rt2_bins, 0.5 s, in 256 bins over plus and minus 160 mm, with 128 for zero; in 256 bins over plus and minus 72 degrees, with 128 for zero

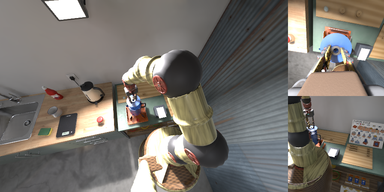R 446 237 1152, 0 0 -100, 31 -95 0, 36. Base. Camera 42 188 1899, 50 -6 -87, -11 -99 0

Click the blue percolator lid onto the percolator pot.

0 127 128 124 128 128 128 255 128 128 128
